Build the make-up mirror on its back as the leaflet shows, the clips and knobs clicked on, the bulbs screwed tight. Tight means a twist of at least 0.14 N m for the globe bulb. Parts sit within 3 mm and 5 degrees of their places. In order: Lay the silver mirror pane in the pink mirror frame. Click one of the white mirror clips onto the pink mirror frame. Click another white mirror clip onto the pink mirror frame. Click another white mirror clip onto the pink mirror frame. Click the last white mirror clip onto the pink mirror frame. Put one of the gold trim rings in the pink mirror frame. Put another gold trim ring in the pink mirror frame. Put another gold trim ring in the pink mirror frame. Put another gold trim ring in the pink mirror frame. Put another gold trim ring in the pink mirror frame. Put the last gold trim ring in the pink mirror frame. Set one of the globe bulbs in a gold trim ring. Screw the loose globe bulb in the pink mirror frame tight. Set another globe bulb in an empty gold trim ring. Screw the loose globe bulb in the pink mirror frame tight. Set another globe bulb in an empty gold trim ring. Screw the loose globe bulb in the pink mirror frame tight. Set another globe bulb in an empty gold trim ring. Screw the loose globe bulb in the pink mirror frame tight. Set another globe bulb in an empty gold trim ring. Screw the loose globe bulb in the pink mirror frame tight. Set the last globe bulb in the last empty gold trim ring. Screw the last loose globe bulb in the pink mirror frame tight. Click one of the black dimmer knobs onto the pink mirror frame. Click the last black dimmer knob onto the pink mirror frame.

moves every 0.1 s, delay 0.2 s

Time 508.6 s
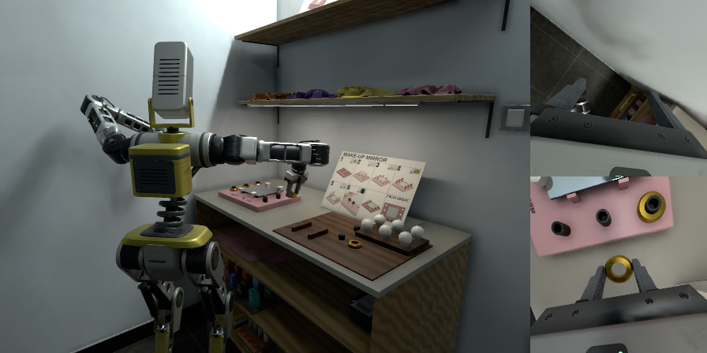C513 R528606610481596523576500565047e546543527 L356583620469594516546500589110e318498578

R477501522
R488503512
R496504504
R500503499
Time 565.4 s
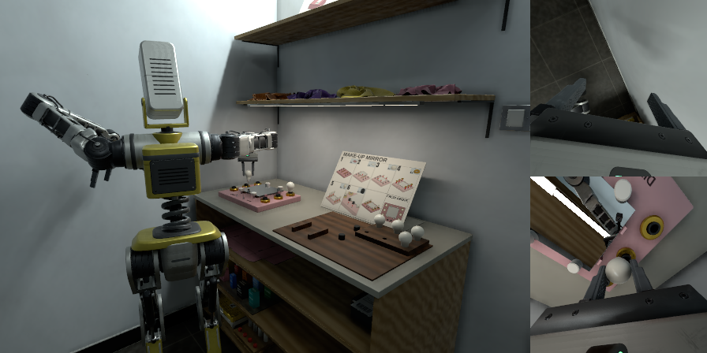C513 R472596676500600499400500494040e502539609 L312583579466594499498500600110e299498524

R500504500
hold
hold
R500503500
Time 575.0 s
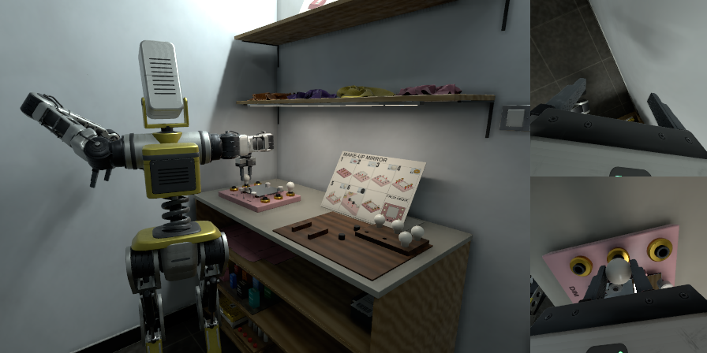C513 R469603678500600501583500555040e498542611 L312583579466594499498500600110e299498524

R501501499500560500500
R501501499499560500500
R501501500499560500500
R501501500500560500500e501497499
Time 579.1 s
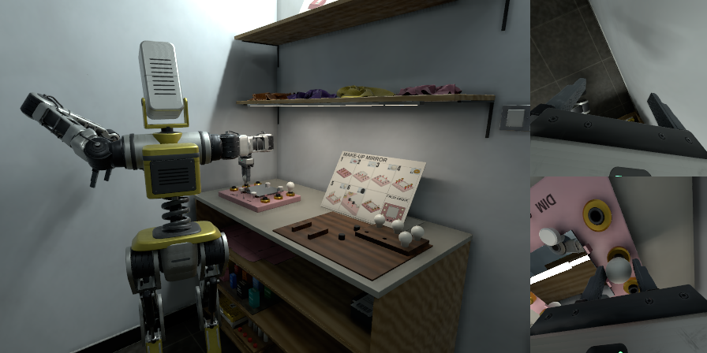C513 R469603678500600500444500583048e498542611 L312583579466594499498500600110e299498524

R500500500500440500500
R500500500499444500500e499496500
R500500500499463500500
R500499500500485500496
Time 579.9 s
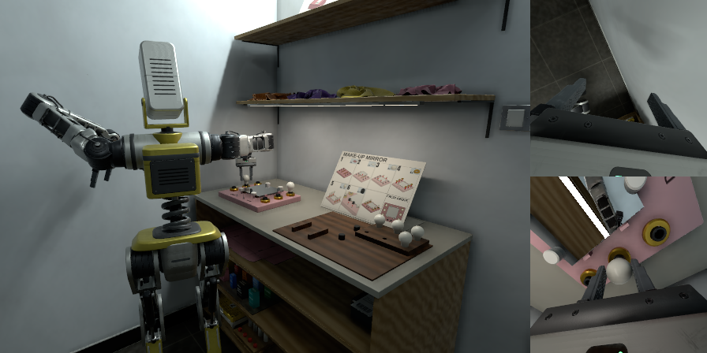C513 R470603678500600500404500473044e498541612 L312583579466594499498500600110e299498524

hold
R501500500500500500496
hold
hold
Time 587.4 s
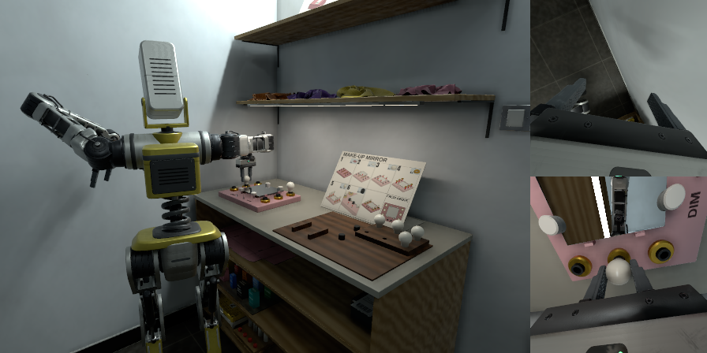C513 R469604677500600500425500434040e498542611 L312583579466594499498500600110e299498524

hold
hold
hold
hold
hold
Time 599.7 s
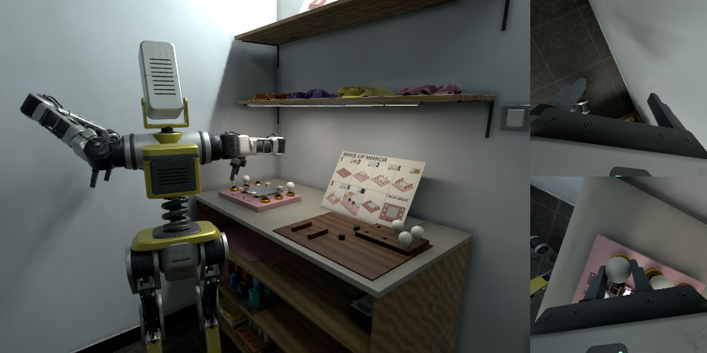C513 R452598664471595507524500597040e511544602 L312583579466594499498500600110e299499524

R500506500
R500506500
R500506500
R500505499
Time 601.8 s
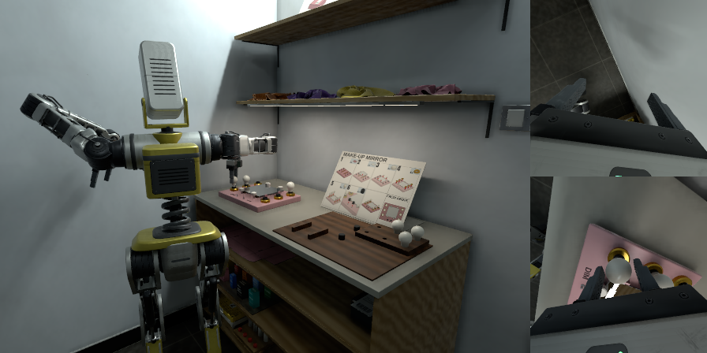C513 R453602664498600500523500597052e501544609 L312583579466594499498500600110e299499524

hold
R500500500500475500500
R500500500499450500500
R500500500499441500500
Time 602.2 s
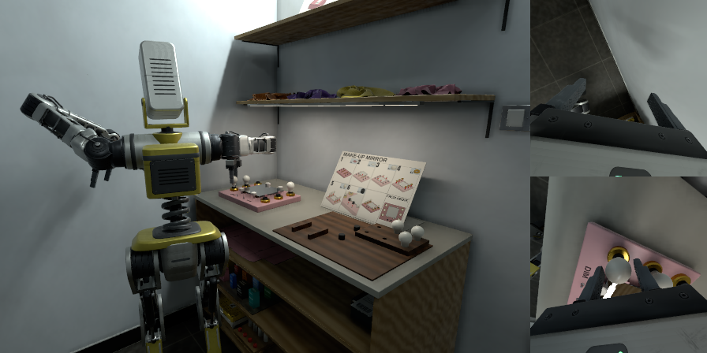C513 R453602664500600500523500597052e500544610 L312583579466594499498500600110e299499524

R500500500500441501500
R500500500500440501500e501495500
R500501500500440500500
R500500500500440500500
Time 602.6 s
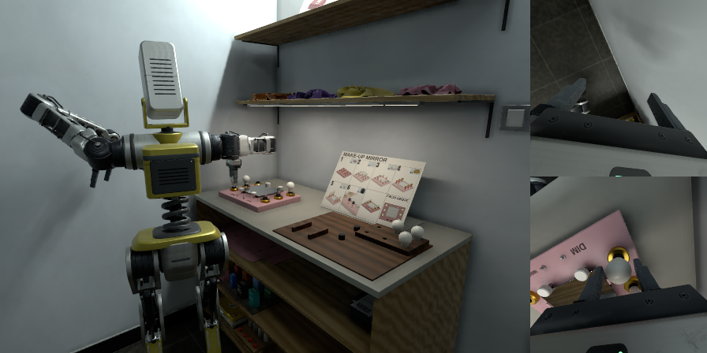C513 R453602664500600500446500584052e500544610 L312583579466594499498500600110e299499524

R500500499500440500500
R500500500500440500500
R500500500500443500500
R500500500500457500500
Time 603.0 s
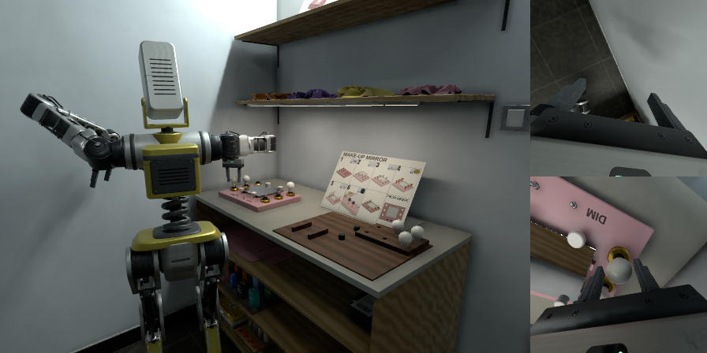C513 R453602664500600500400500510052e501543610 L312583579466594499498500600110e299499524

R500500500500474500496
R500500500500488500500
hold
R500500500500500500496
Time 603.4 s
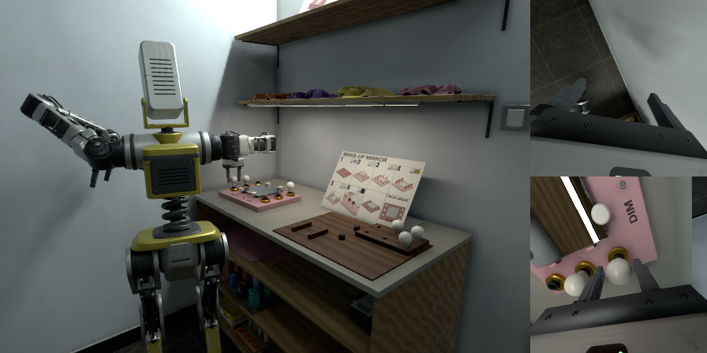C513 R453602664500600500414500448052e501543610 L312583579466594499498500600110e299499524

hold
R500500500500500500496
hold
R500500500500500500496
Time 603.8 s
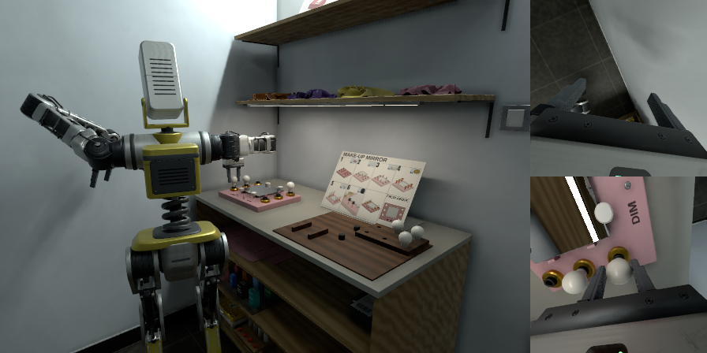C513 R453602664500600500416500445044e501543610 L312583579466594499498500600110e299499524

hold
R500500500500500500496
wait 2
R500501500500525500500
R500501500500550500500
R500501500500559500500
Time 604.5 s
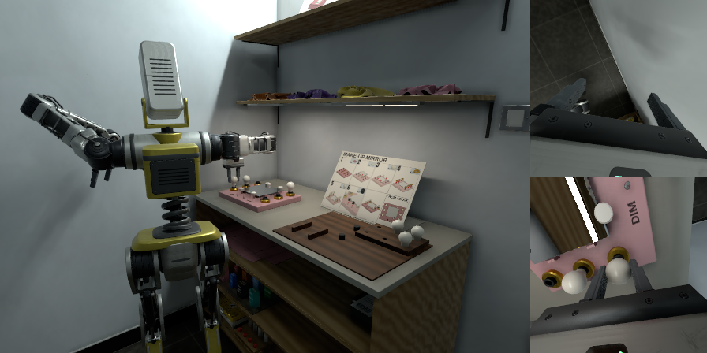C513 R453602664500600500414500449040e501543610 L312583579466594499498500600110e299499524

R500501500500560500500
R501501500500560500500e499499501
R501501500500560500500
R501501500500560500500
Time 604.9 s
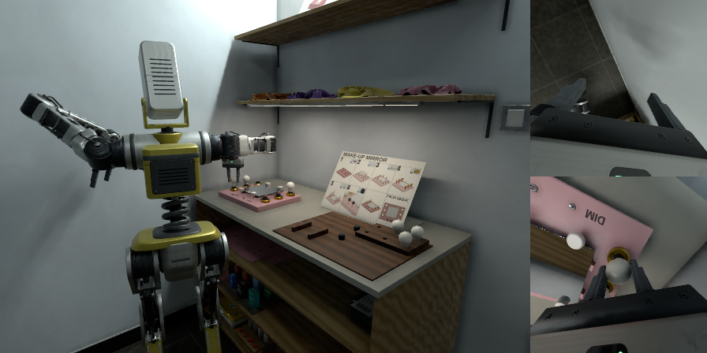C513 R453602664500600500406500534040e501544610 L312583579466594499498500600110e299499524

R501501500500560500500
R501501500500560500500
R501501500500561500500
R501501500500561500500e500497501
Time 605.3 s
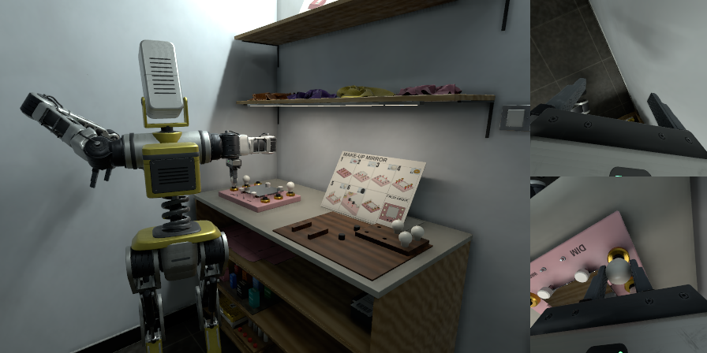C513 R453602664500600500467500594040e500544610 L312583579466594499498500600110e298498524

R501501500500560500500
R501501500500560500500
R501501499500560500500
R501501499500560500500
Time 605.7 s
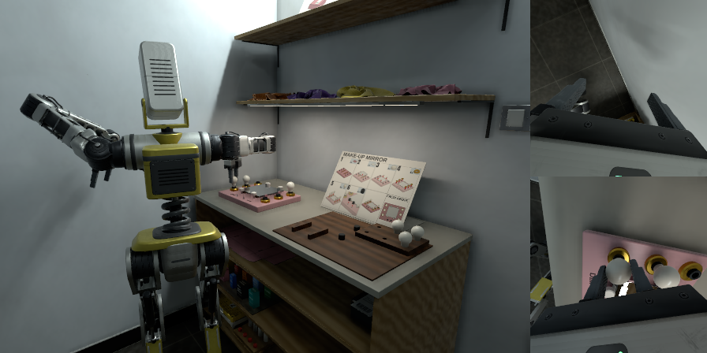C513 R453603664500600500554500584040e500544610 L312583579466594499498500600110e299499524

R501501499499560500500
R501501499499560500500
R501501499500560500500
R501501499500560500500
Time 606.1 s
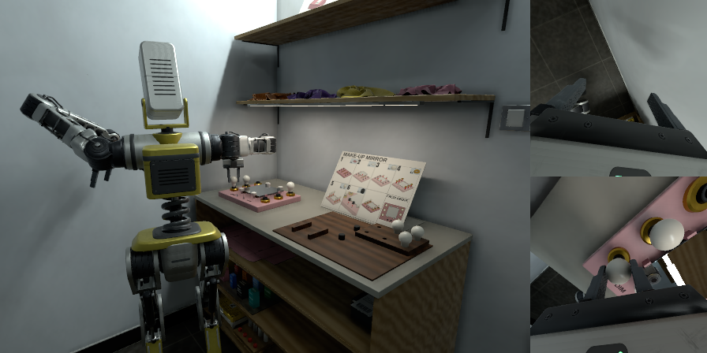C513 R453603664500600500599500511040e500544610 L312583579466594499498500600110e299499524

R500501499500560500500
R500501499500561500500
R500501499500560500500e500499500
R500501499500560500500
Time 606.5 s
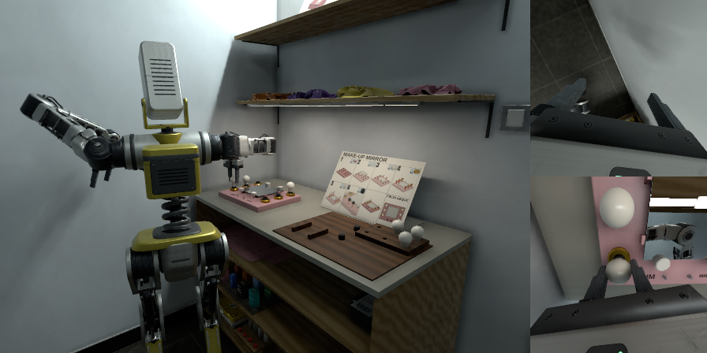C513 R453603664500600501570500429040e500545610 L312583579466594499498500600110e299499524

R500501499500560500500
R500501500500560500500
R500501500500556500500
R500501500500537500500
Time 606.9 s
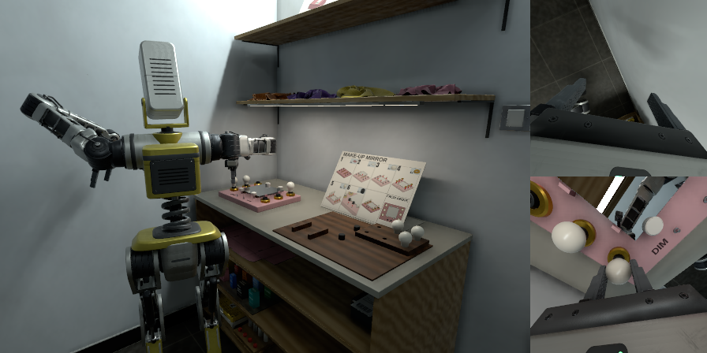C513 R453603664500600500488500401040e500546610 L312583579466594499498500600110e299499524

R500501500500516500510
R500501500500504500508
hold
hold
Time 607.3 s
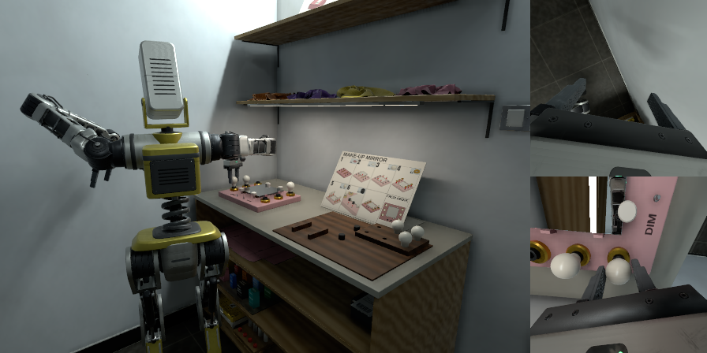C513 R453603664500600500445500416050e500546610 L312583579466594499498500600110e299499524

hold
hold
R500499500500475500500
R500499500500450500500
R500500500500441500500e500495501
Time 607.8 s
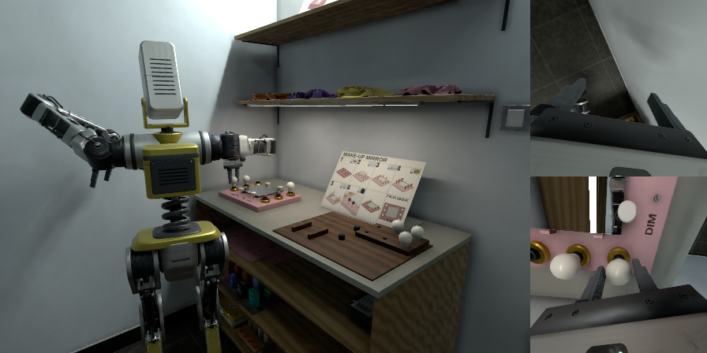C513 R453603664500600500450500414048e500546610 L312583579466594499498500600110e299499524

R500500500500440500500
R500499500500440500500
R500500500499440500500
R500500500500440500500
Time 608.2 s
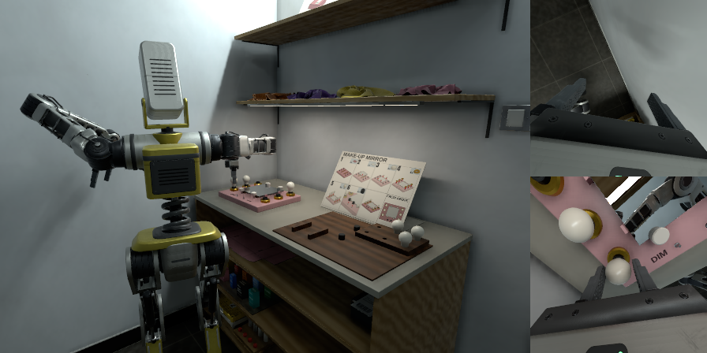C513 R453603664500600500534500406048e500545610 L312583579466594499498500600110e299499524

R500500500500440500500
R500500500500440500500
R500500500500440500500
R500500500500440500500
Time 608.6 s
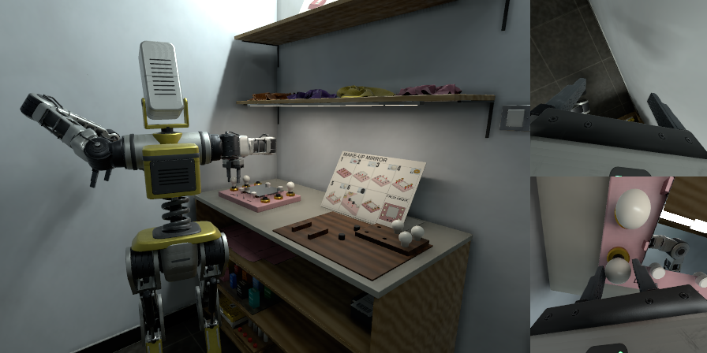C513 R453603664500600500595500468048e500545610 L312583579466594499498500600110e299499524

R500500500499440500500
R500500500499440500500e499496501
R500500500500440500500
R500500500500440501500
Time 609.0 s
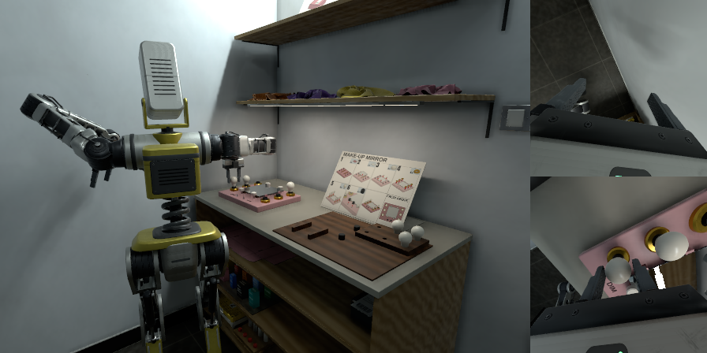C513 R453603664500600500584500554048e500545610 L312583579466594499498500600110e299499524

R500501500500440500500
R500500501500440500500
R500500500500440500500
R500500500499440500500
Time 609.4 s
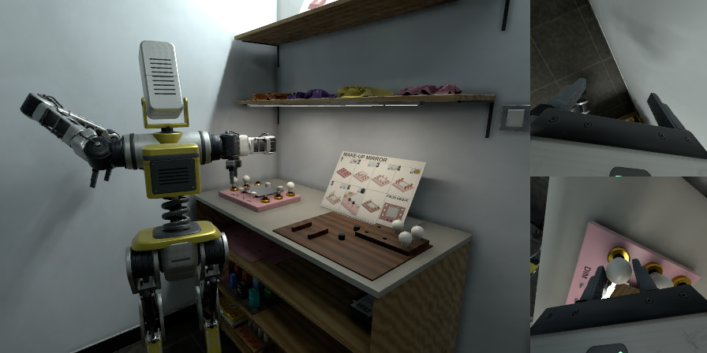C513 R453603664500600500510500599048e500544610 L312583579466594499498500600110e299499524

R500500500500440500500
R500500500500440500500
R501500500500440500500
R500500500499440500500e500496500
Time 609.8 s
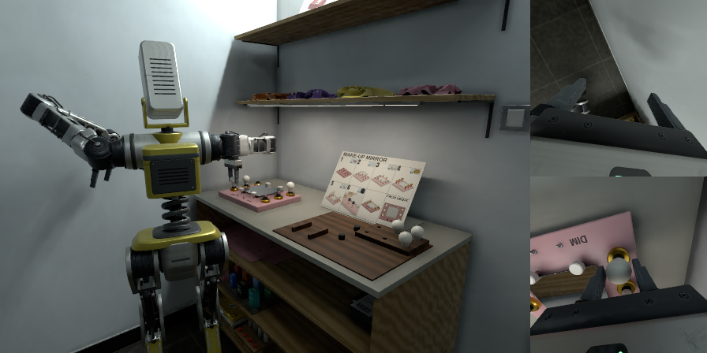C513 R453603664500600500428500570048e500544610 L312583579466594499498500600110e299499524

R500500500499440500500
R499500500500440500500
R500500500500444500500
R500500500500463500500
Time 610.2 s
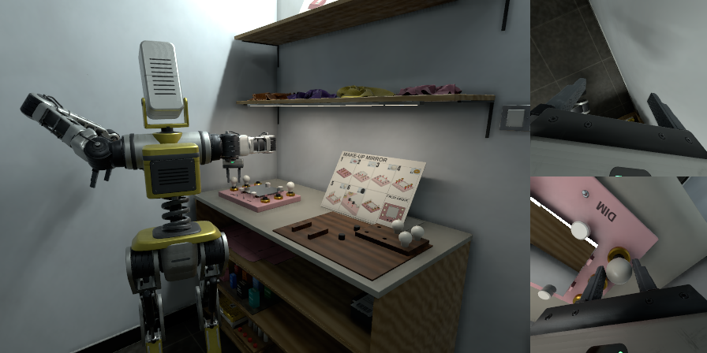C513 R453603664500600500401500488048e500543610 L312583579466594499498500600110e299499524

R500500500500485500496
R500500500500496500500
R500500500500499500496
hold
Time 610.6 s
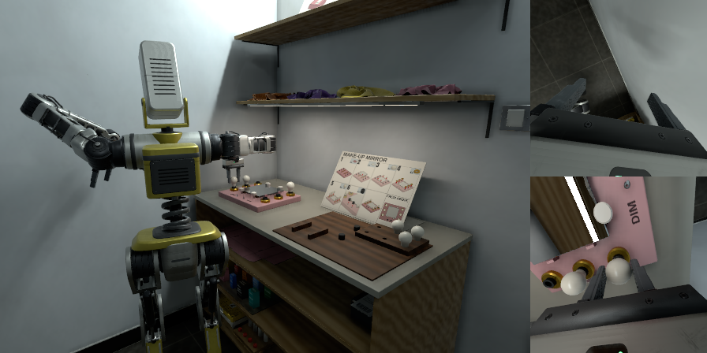C513 R453603664500600500416500445044e500543610 L312583579466594499498500600110e299499524

R500500500500501500496
hold
R500500500500500500496
hold
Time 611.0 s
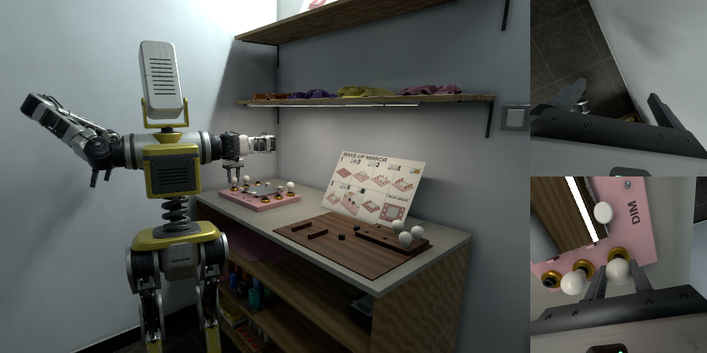C513 R453603664500600500416500445039e500543610 L312583579466594499498500600110e299499524

hold
R500501500500525500500
R500501500500550500500
R500501500500559500500
R501501500500560500500
R501501500500560500500e500499500
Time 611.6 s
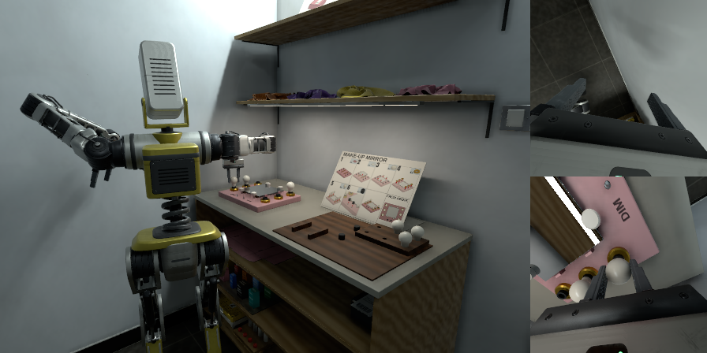C513 R453603664500600500402500479039e500544610 L312583579466594499498500600110e299499524

R501501500500560500500
R501501500500560500500
R501501500500560500500
R501501500500561500500
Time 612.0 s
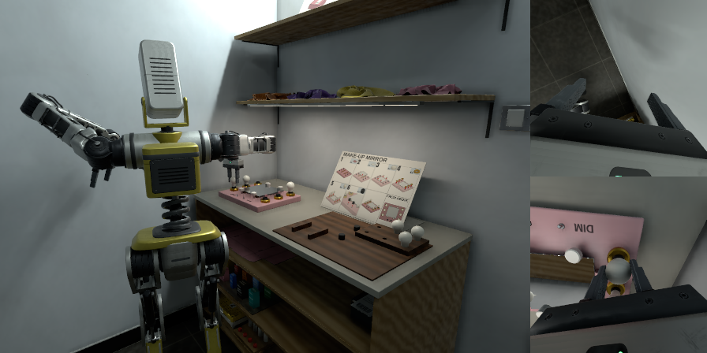C513 R453603664500600500422500563039e500544610 L312583579466594499498500600110e298498524

R501501500500561499500
R501501500500560499500e500499500
R501501500500560500500
R501501500500560500500
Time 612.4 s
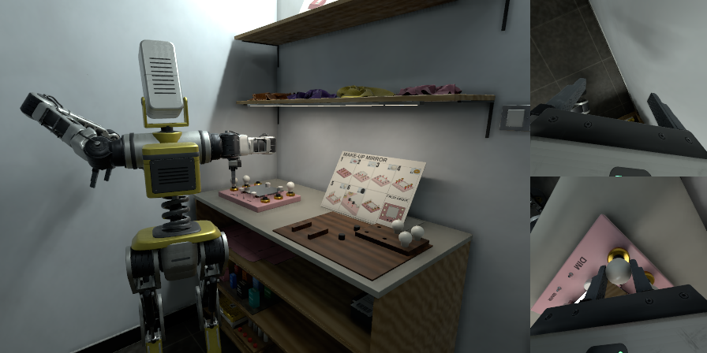C513 R453603664500600500501500600039e500545610 L312583579466594499498500600110e298498524

R501501500500560499500
R501501500500560499500
R501501499500560500500
R501501499500560500500e501498500
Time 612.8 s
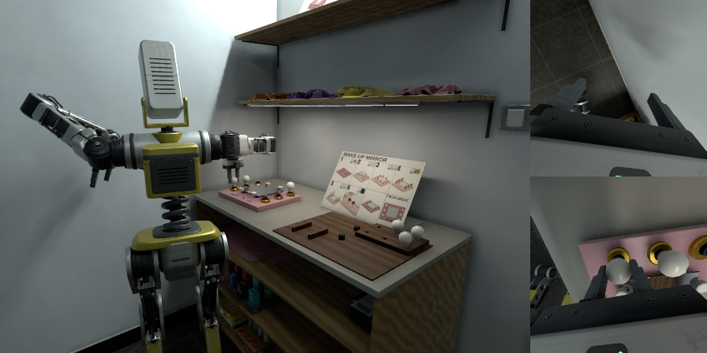C513 R453603664500600500578500562039e500545610 L312583579466594499498500600110e298498524

R501501499500560499500
R501501499500560499500
R501501499500560500500
R500501499500560500500
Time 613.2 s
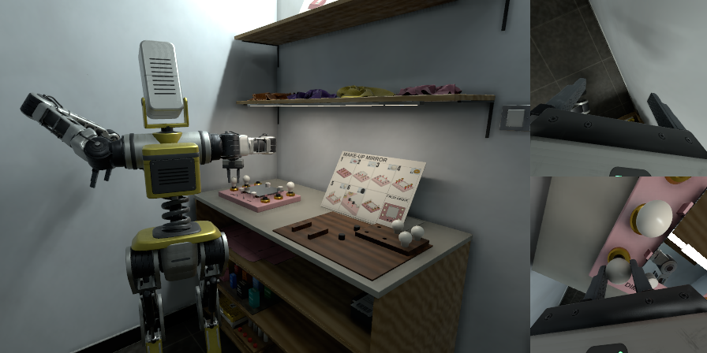C513 R453603664500600500597500477039e500545610 L312583579466594499498500600110e299499524

R500501499499560499500
R500501499499560500500
R500501499500560500500
R500501500500560500500
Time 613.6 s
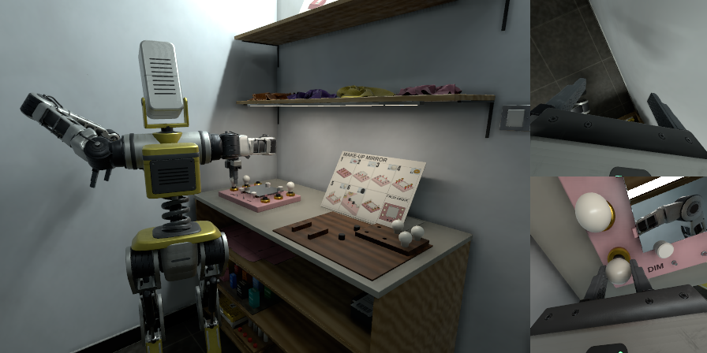C513 R453604664500600500543500410039e500546610 L312583579466594499498500600110e299499524

R500501500499557500500e499498501
R500501500500537500500
R500501500500515500510
R500501500499504500509
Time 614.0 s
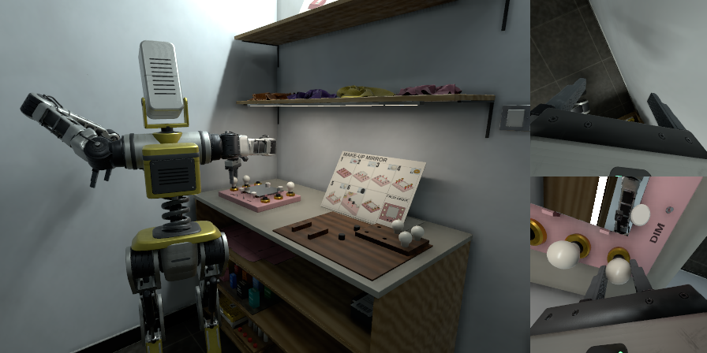C513 R453604664500600500458500409039e500546610 L312583579466594499498500600110e299499524

hold
hold
R500499500
hold
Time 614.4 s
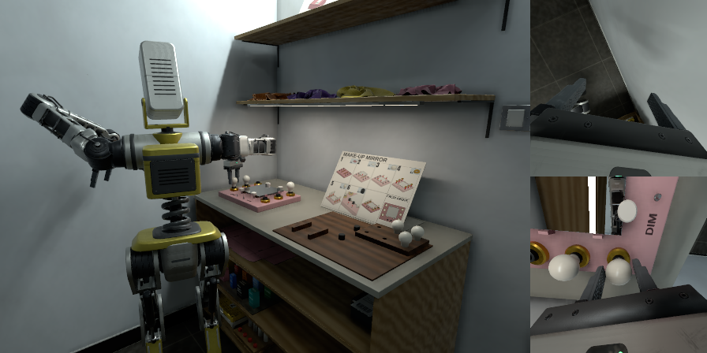C513 R453604664500600499446500416048e500546610 L312583579466594499498500600110e299499524

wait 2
R500500500500475500500
R500499500500450500500
R500499500500441500500
R500500500500440500500
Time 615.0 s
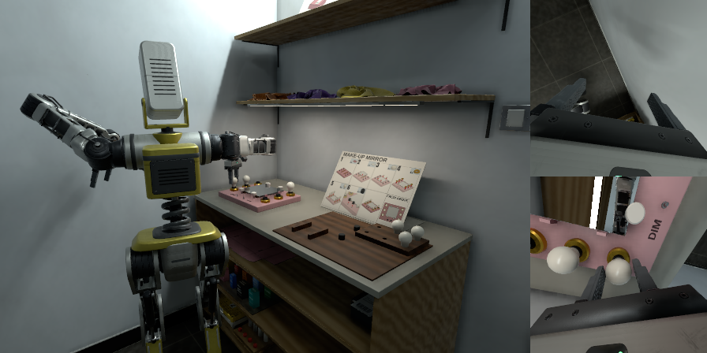C513 R453604664500600500468500405048e500546610 L312583579466594499498500600110e299499524

R500500500500440500500
R500500500500440500500
R500500500500440501500
R500500500500440501500
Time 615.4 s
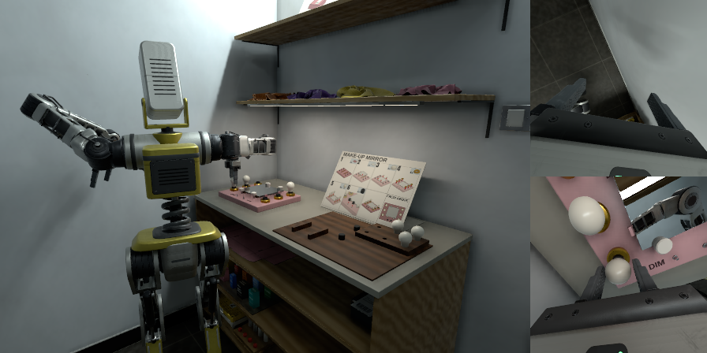C513 R453604664500600500554500416048e500546610 L312583579466594499498500600110e299499524

R500501500500440500500
R500500500500440500500e500497500
R500500500500440500500
R500500500500440500500
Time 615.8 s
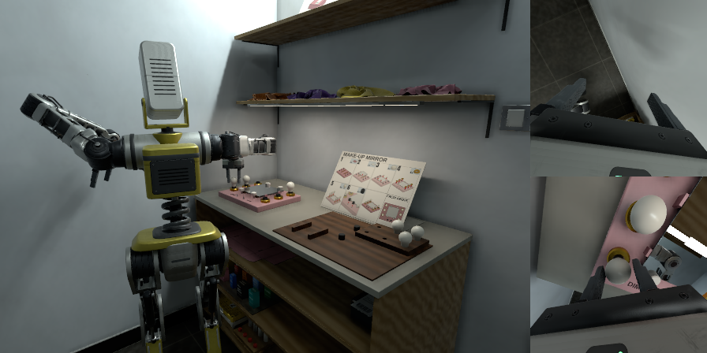C513 R453604664500600500599500490048e500546610 L312583579466594499498500600110e299499524

R500501500500440500500
R500500500500440500500
R500500500500440500500
R500500500500440500500
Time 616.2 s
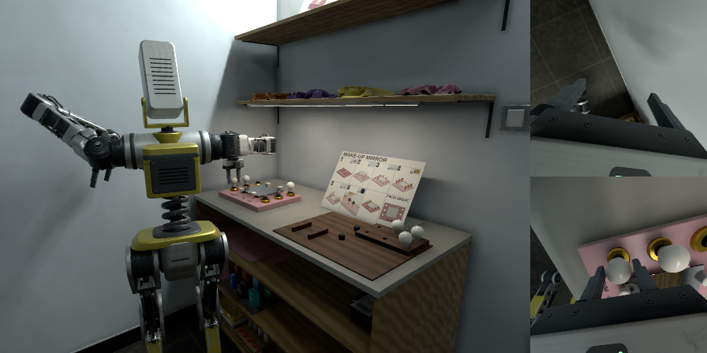C513 R453604664500600500570500571048e500545610 L312583579466594499498500600110e298498524

R500500500500440500500e500495501
R500500500500440500500
R500499500500440500500
R500500500499440500500
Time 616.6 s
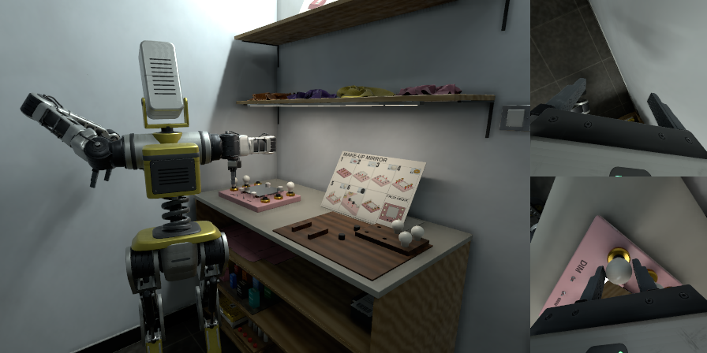C513 R453604664500600500488500599048e500544610 L312583579466594499498500600110e299499524

R500500500499440500500
R500500500500440500500
R500500500500440500500
R500500500500440500500
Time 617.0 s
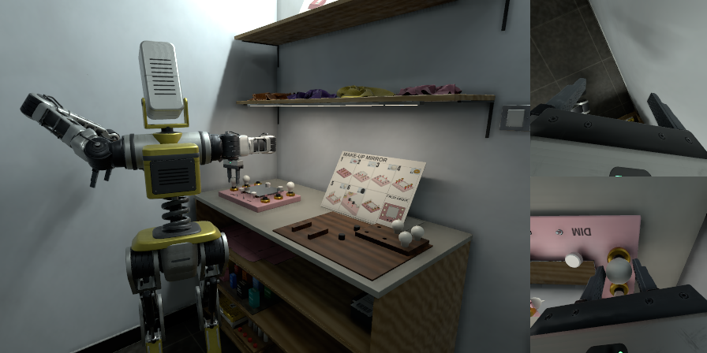C513 R453604664500600500415500552048e500544610 L312583579466594499498500600110e299499524

R500500500500440500500
R500500500500444500500
R500500500500463500500
R500500500500484500496
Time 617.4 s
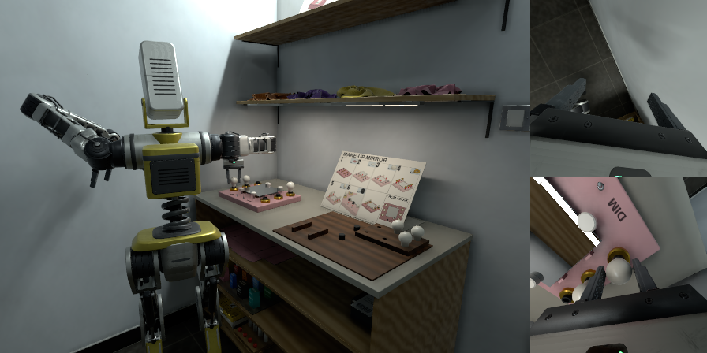C513 R453604664500600500406500467048e501544610 L312583579466594499498500600110e299499524

hold
R500500500500500500496
hold
R500500500500500500496
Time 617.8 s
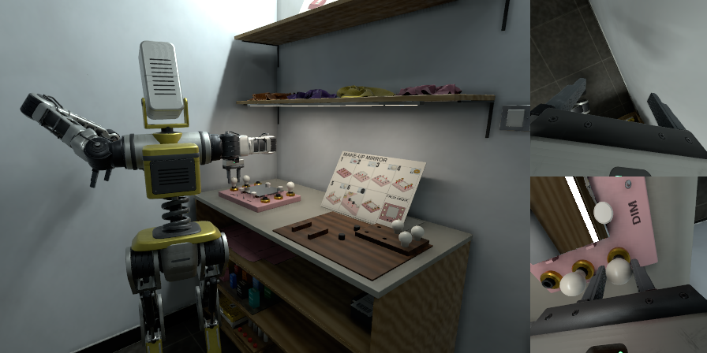C513 R453604664500600500416500445041e501544610 L312583579466594499498500600110e299499524

hold
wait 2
R500501500500525500496
R500501500500550500500e499498501
R500501500500559500500
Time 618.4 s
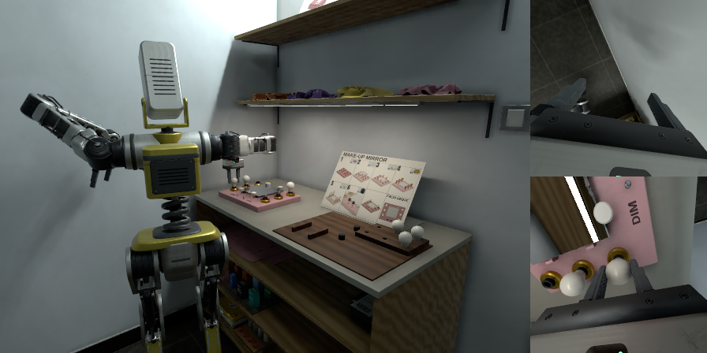C513 R453604664500600500414500449040e501544610 L312583579466594499498500600110e299499524

R500501501500560500500
R501501501500560500500
R501501500500560500500
R501501500500561500500
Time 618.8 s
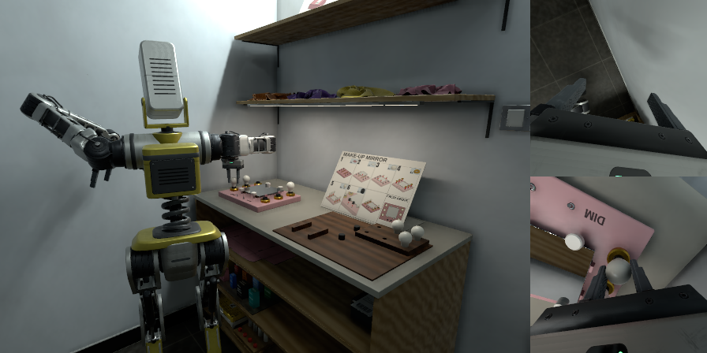C513 R453604664500600500406500533040e500544610 L312583579466594499498500600110e299499524

R501501500500561500500
R501501500500560500500e500499500
R501501500500560500500
R501501500500560500500
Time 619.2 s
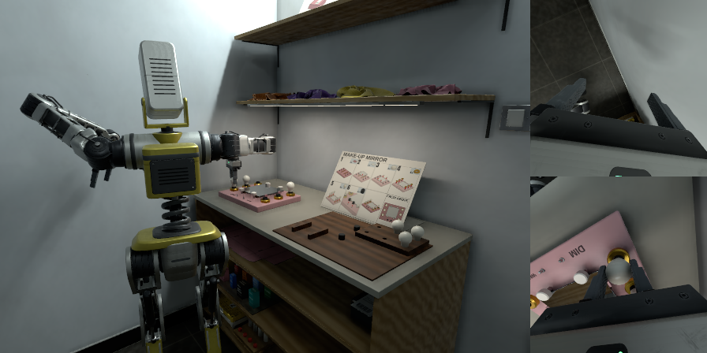C513 R453604664500600500468500595040e500545610 L312583579466594499498500600110e299499524

R501501500500560500500
R501501500500560499500
R501501499500560499500
R501501499500561500500e501499500
